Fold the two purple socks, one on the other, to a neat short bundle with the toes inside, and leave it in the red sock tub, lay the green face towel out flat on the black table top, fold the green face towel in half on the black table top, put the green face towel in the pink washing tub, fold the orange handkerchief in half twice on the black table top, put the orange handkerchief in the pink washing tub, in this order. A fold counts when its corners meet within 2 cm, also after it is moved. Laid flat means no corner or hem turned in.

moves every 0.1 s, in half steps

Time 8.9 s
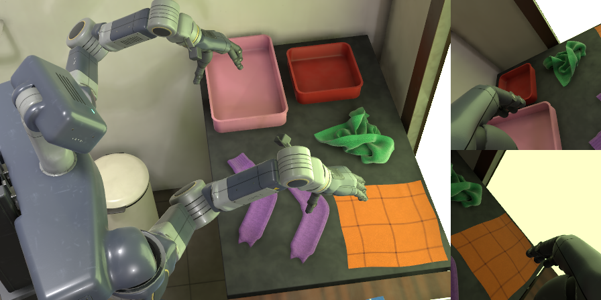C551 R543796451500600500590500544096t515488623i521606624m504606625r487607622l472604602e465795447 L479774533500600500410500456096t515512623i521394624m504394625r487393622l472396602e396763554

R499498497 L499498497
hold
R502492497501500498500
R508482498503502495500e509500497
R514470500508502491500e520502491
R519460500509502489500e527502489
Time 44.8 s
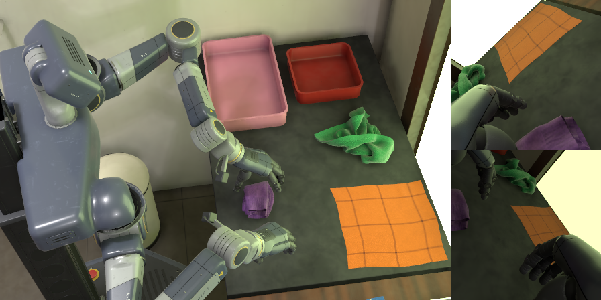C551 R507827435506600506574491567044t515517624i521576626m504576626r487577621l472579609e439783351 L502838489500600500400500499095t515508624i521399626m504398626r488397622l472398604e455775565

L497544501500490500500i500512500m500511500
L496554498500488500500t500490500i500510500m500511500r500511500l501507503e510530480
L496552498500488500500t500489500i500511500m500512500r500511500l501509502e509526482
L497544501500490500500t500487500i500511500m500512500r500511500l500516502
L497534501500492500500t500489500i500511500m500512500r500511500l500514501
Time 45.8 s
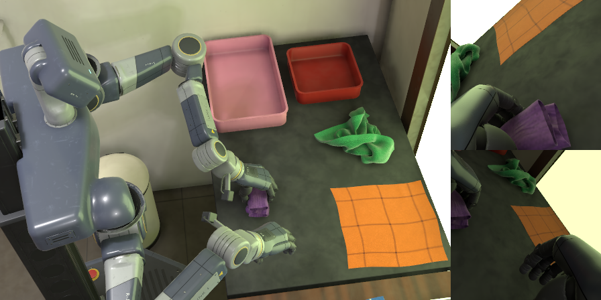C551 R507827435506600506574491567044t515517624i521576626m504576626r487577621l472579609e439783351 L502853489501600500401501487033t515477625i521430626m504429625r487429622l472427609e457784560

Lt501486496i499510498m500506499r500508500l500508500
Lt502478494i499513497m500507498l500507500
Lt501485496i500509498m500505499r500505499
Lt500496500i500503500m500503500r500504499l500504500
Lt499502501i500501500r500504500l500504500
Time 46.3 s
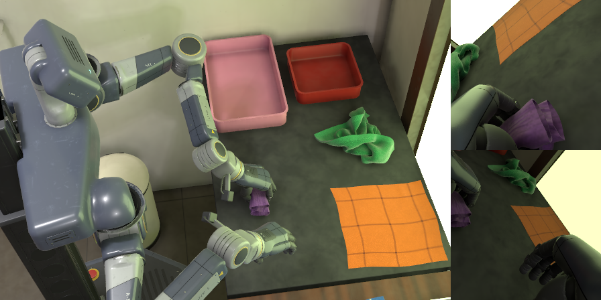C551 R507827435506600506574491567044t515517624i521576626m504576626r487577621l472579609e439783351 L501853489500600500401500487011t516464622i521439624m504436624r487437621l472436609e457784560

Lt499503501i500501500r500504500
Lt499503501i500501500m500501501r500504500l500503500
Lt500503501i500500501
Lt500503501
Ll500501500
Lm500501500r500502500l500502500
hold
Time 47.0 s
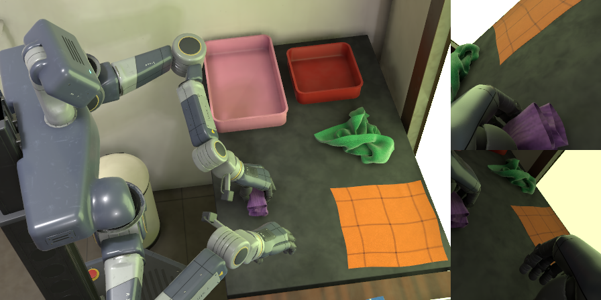C551 R507827435506600506574491567044t515517624i521576626m504576626r487577621l472579609e439783351 L501853489500600500401500487016t516470624i521440625m504438625r487443622l472441609e457784560

L497498501
L497486501500498500500
L497468501501496498500
L497446501500496496500e504468497
L499426502500494496500
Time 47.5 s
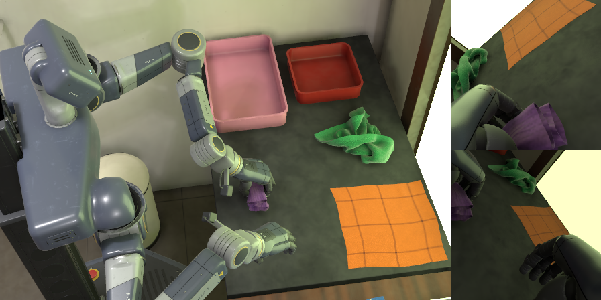C551 R507827435506600506574491567044t515517624i521576626m504576626r487577621l472579609e439783351 L501847489501600500401502485017t516470624i521439625m504438625r487444622l472442609e458780560

L501412507500492496500
L504410515501490494500e496454509
L515424541503488495500e486454520
L527442567503488495500
L536468588503488495500
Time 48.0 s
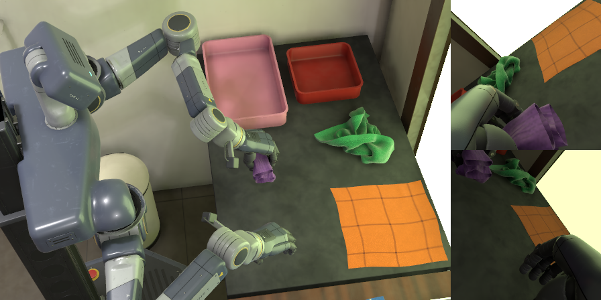C551 R507827435506600506574491567044t515517624i521576626m504576626r487577621l472579609e439784351 L506825499507600502404507474017t516470624i521439625m504438625r487444622l472442609e454770565

L543486598503490495500
L542498599502490496500e458496553
L542498599501490494500e460496545
L542496599503490495500e463498537
L542498599503490495500e466504532
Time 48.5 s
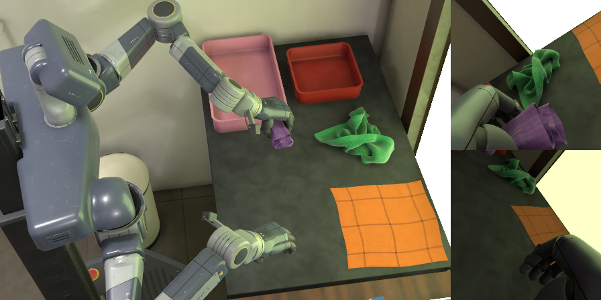C551 R507827435506600506574491567044t515517624i521576626m504576626r487577621l472579609e439783351 L519824526510599505407511465017t516470624i521439625m504438625r487444622l472442609e443769578

L543496598503490495500e471506526
L543496598503490495500e472506524
L542496599501490494500e478504518
L542496599503490495500
L542496599503490495500
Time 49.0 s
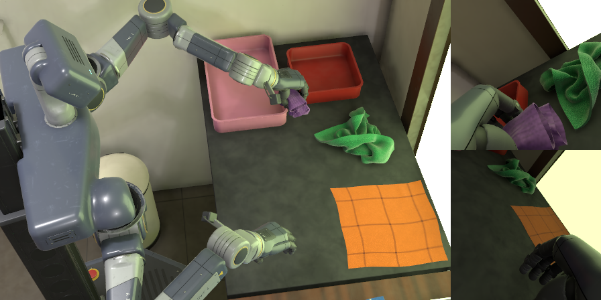C551 R507827435506600506574491567044t515517624i521576626m504576626r487577621l472579609e439783351 L531824553514599508411516457017t516470624i521439625m504438625r487444622l472442609e436770584

L543496598503490495500
L543498598503488495500e496508503
L541496597504488493500e506504496
L541496597504490493500e507506495
L543496598503490495500
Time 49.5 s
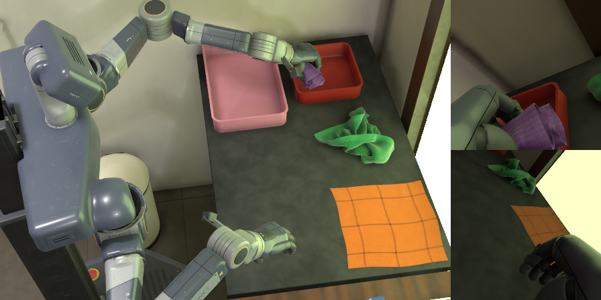C551 R507827435506600506574491567044t515517624i521576626m504576626r487577621l472579609e439783351 L543823580518598512417521449017t516470624i521439625m504438625r487444622l472442609e436772585

L543496598503490495500
L542500595503490495500
L536514583501492494500
L531528567501492494500
L520546546502494496500e527526473
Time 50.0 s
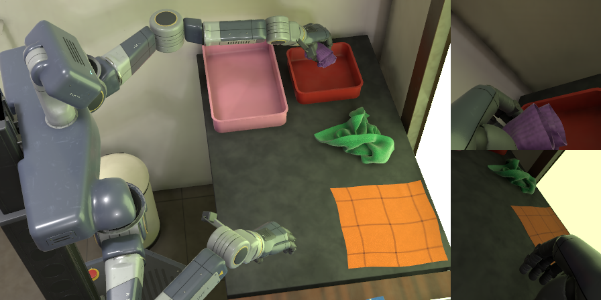C551 R507827435506600506574491567044t515517624i521576626m504576626r487577621l472579609e439783351 L554827603520597515422525442017t516470624i521439625m504438625r487444622l472442609e443778579

L512556526
L504562511
L499566502
L498564499
L498560499
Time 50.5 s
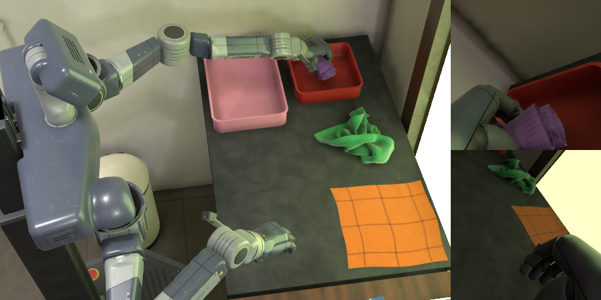C551 R507827435506600506574491567044t515517624i521576626m504576626r487577621l472579609e439783351 L555845605520597515422525442017t516470624i521439625m504438625r487444622l472442609e446787575

L498548499
L496532498
L496516498
hold
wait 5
Lt500502500i500499500m500499500r500498500l500498500
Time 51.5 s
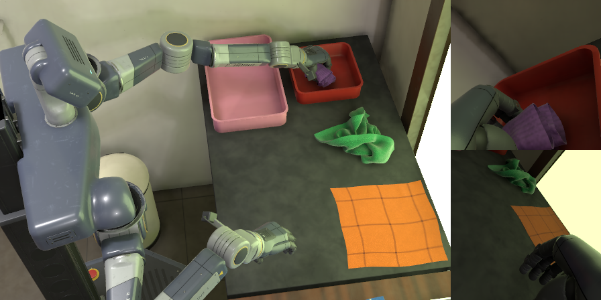C551 R507827435506600506574491567044t515517624i521576626m504576626r487577621l472579609e439783351 L555851605521597515422526442017t516470624i521439625m504438625r487444622l472442609e447791572

Lt499509501i500490501m500491501r500490501l499489502
Lt499517501i500481501m500486501r500478501l499482501
Lt500518500i500480500m500481500r500475500l500479500
Lt500515500i500485499m500485500
Lt501512499r500491499l502489498
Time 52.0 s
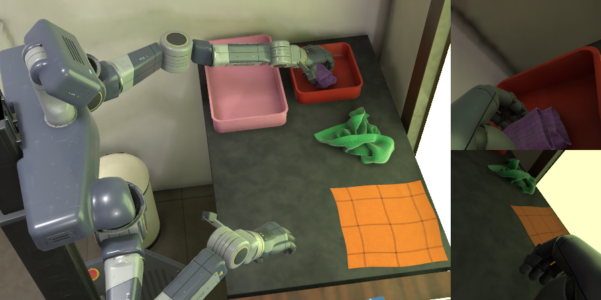C551 R507827435506600506574491567044t515517624i521576626m504576626r487577621l472579609e439783351 L555850605521597515422526442055t515487624i521417626m504418625r487417622l472419610e447791572

Lt500510500l501493499
hold
Lt500507500
hold
Lt501505500
L497504501t501504500
hold
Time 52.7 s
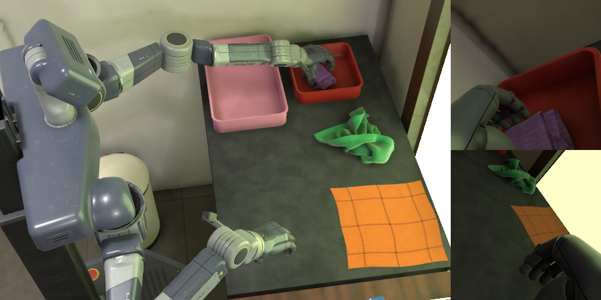C551 R507827435506600506574491567044t515517624i521576626m504576626r487577621l472579609e439783351 L555850605520597515422525442062t515493624i521415625m504416626r487416622l472413609e447791572

L496502498
Lt500503500
Lt500502500
L497494501t500501500
L497478501
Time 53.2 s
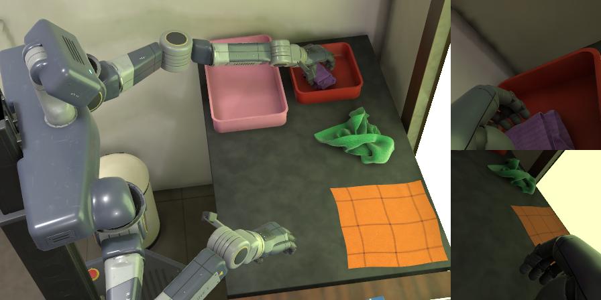C551 R507827435506600506574491567044t515517624i521576626m504576626r487577621l472579609e439783351 L555849605520597515422525442063t515494624i521415625m504416626r487416622l472413609e447791573

L497454501t500499500e496472512
L496432498t500497500
L496418491500502500500
L495410479500508500500
L495422462498516504500
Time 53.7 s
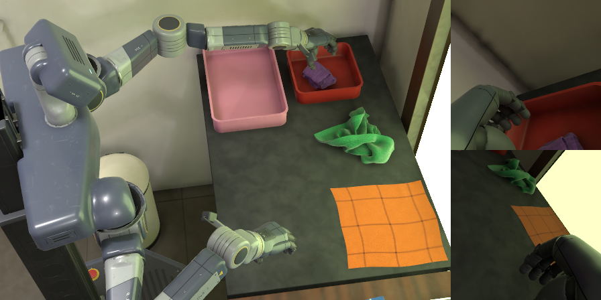C551 R507827435506600506574491567044t515517624i521576626m504576626r487577621l472579609e439783351 L555830602521597515420526446061t515491624i521415625m504416626r487415622l472413609e444781578

L491452442499526506500e483474516
L489480428498534508500e484484514
L490496423498536508500
L490502423498534508500
L489502420498534508500
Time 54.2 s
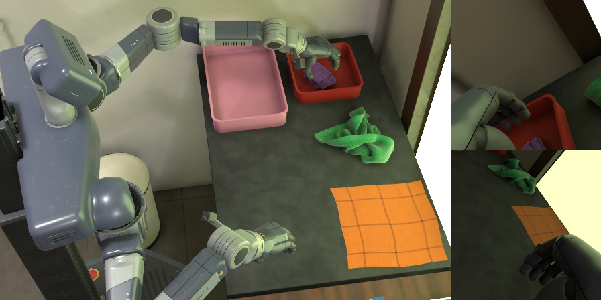C551 R507827435506600506574491567044t515517624i521576626m504576626r487577621l472579609e439783351 L552826582517598508406519472061t515491624i521415625m504416626r487415622l472413609e440778581

L490502423498536508500
L490502423496536507500e506504496
L490502421496534507500
L490502421499534506500
L490504423498534508500
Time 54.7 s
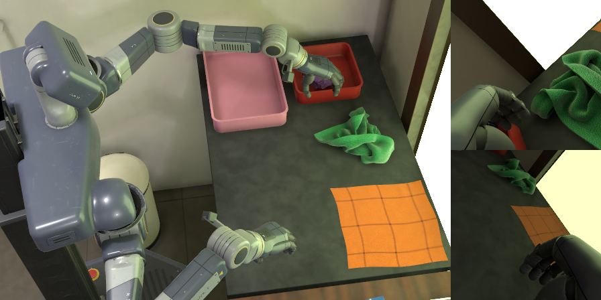C551 R507827435506600506574491567044t515517624i521576626m504576626r487577621l472579609e439784351 L550827561512599502401512505061t515491624i521415625m504416626r487415622l472413609e441780580

L490508423498534508500
L492522431499530511500
L495544448499524511500e525520472
L496556469501514512500e522520473
L497554487502506510500e516520477
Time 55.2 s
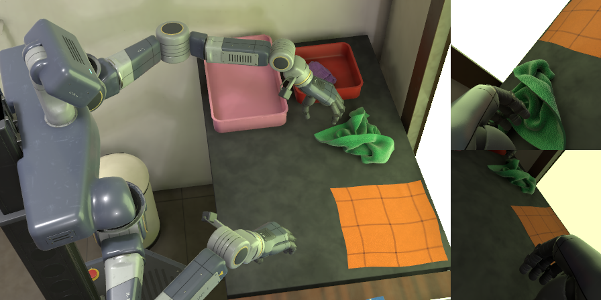C551 R507827435506600506574491567044t515517624i521576626m504576626r487577621l472579609e439783351 L548837546502600500403502526061t515491624i521415625m504416626r487415622l472413609e447784575

L496540498e511514488
L497516501e504506496
L499502502500500500500e502502496
Le503504495
L497498501
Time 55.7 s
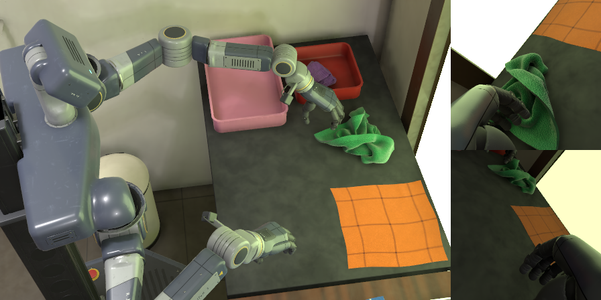C551 R507827435506600506574491567044t515517624i521576626m504576626r487577621l472579609e439783351 L549841546500600500404500526061t515491624i521415625m504416626r487415622l472413609e448787573

hold
hold
L497516501t500494500i500505500m500505500r500505500l500505500
L498534499
L500544500i500505500m500505500r500505500
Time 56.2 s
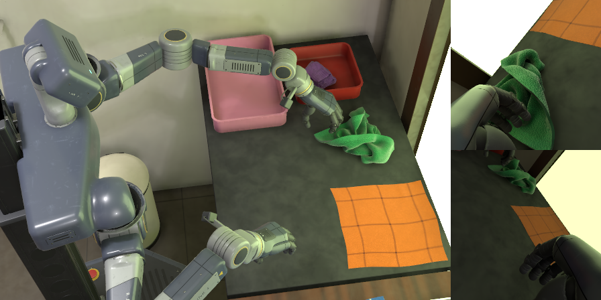C551 R507827435506600506574491567044t515517624i521576626m504576626r487577621l472579609e439783351 L549846546500600500404500526052t515487624i521420625m504420626r487420622l472418609e448789572

L500542500t500496500i500505500m500506500r500505500l500504500
L498538499t500496500i500505500m500506500r500505500l500504500
L498530499i500505500m500506500r500505500l500504500
L497518501t500496500i500505500m500506500r500506500l500504500
Lt500496500i500505500m500506500r500506500l500504500
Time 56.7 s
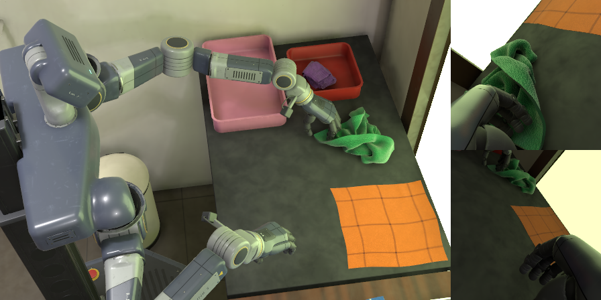C551 R507827435506600506574491567044t515517624i521576626m504576626r487577621l472579609e439783351 L549853546501600500404501526039t515482624i521426625m504428625r487427622l472423609e448794570

Lt500496500i500505500m500505500r500506500l500504500
Lt500496500i500505500m500505500r500506500l500504500
Lt500496500i500505500m500505500r500506500l500504500
Lt500496500i500505500m500505500r500506500l500505500
Lt500496500i500505500m500505500r500506500l500505500
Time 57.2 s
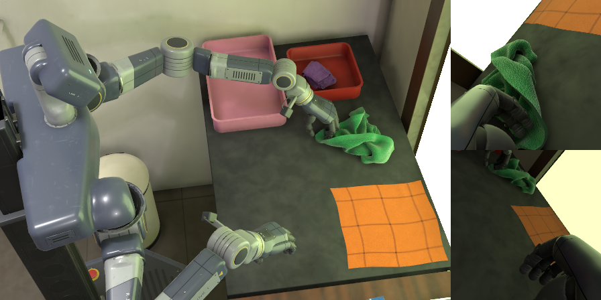C551 R507827435506600506574491567044t515517624i521576626m504576626r487577621l472579609e439783351 L549853546501600500404501526026t515476624i521433625m504436625r487437622l472430609e448794570

Lt500496500i500505500m500505500r500506500l500505500
Lt500496500i500505500m500504500r500506500l500506500
Lt500495500i500505500m500504500r500506500l500506500
Lt499495500i500505500m500504500r500506500l500506500
Lt499495500i500505500m500504500r500506499l500506500
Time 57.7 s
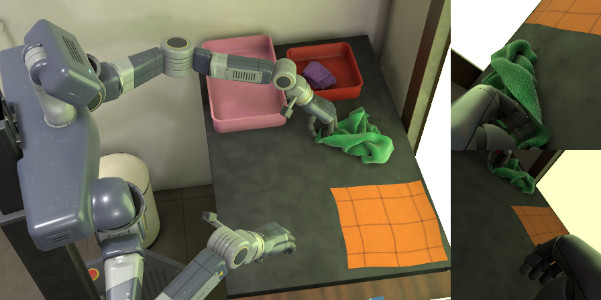C551 R507827435506600506574491567044t515517624i521576626m504576626r487577621l472579609e439783351 L549853546501600500404501526013t515469624i521441625m504443625r487446622l472439609e448794570

Lt500495500i500505500m500504501r500506499l500506500
Lt500495500i500505500m500504501r500506500l501506500
Lt500495500i500505500m500504500l501506500
Lt500494500i500506500m500505500l500506500
Lt500493499i500506499m500505500l500506500
